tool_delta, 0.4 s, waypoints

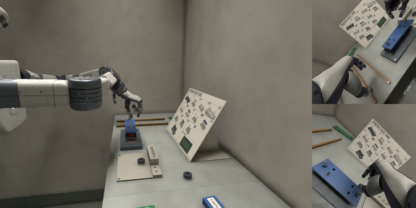R -109 271 956, 5 100 2, 94 -5 34, 10, tips 15 29 124, 16 65 125, 6 43 74, -10 41 66, -21 39 59. L -232 265 1250, 0 100 0, -98 0 19, 65, tips 15 -7 124, 23 -86 126, 7 -86 125, -10 -40 66, -21 -39 59. Base. Camera 1209, 0 22 98, 100 0 0

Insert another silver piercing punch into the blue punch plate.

R375519517500501475501t500500500i500500500m500500500r500500500l500500500 L500500500500500500499t500500500i500500500m500500500r500500500l500500500 B500500500
